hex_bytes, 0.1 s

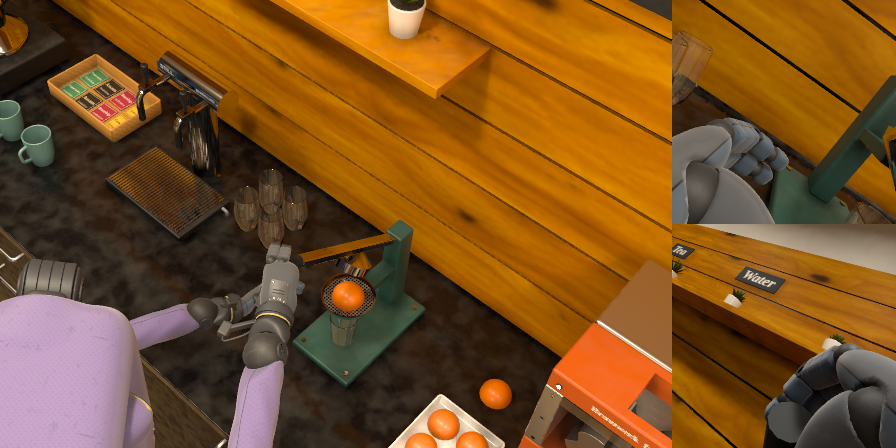R -56 1229 944, 8 59 80, 16 -80 57, 21, tips 17 21 106, 26 58 107, 7 58 107. L -40 1614 1127, 93 24 -26, -27 0 -96, 83, tips 16 12 104, 26 -92 107, 7 -92 107. Camera 1715, 3 76 65, 100 -4 0

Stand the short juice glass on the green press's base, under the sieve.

7F37FB7F6800800800B288007E280080081F80180081F8018008018027FF800800000800800800800800800800800800
